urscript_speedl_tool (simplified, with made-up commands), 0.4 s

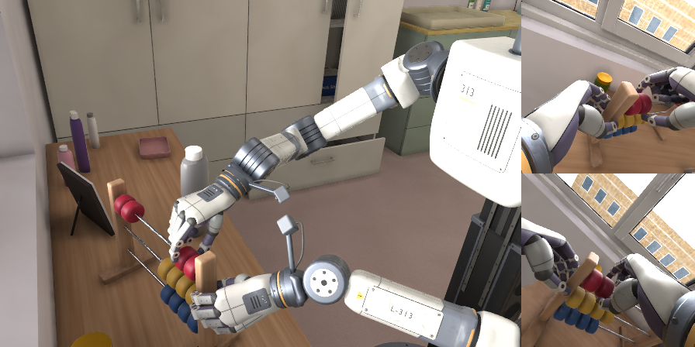R -112 536 617, -32 90 -28, -65 -43 -62, 27, tips 15 17 124, 15 74 125, 6 44 74, -10 40 66, -21 39 59. L -69 576 566, -58 53 61, 72 0 69, 31, tips 15 -24 124, 21 -69 125, 4 -70 125, -13 -64 121, -27 -66 109. Camera 749, 2 50 87, 100 -4 0

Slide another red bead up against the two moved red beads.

right: speedl(in_tool([-0.119, 0.000, 0.001, 0.00, -0.24, 0.00]), a=5)
right: rq_move(232)
right: set_thumb([0.001, 0.044, -0.011])
right: set_index([0.003, -0.039, -0.011])
right: set_middle([0.000, 0.000, -0.013])
right: set_ring([0.000, 0.000, -0.011])
right: set_little([0.001, 0.000, -0.008])
left: speedl(in_tool([0.000, 0.000, 0.000, 0.00, 0.00, 0.00]), a=5)
left: rq_move(212)
left: set_thumb([0.000, 0.000, 0.000])
left: set_index([0.000, 0.000, 0.000])
left: set_middle([0.000, 0.000, 0.000])
left: set_ring([0.000, 0.000, 0.000])
left: set_little([0.000, 0.000, 0.000])
